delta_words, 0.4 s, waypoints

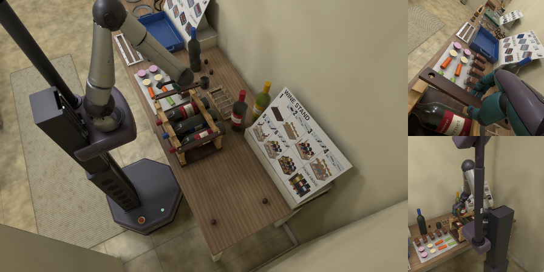R -146 1008 820, -1 100 2, -35 -2 94, 19, tips 15 29 124, 24 63 125, 6 63 125, -10 43 56, -22 41 51. Base. Camera 1255, -2 87 49, 100 2 0

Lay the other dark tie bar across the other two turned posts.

R left 31 down 38 away 31 tipnear 1 ccw 6 close 15t502519494i499490497m500493497r500500500l500500500 B500500500
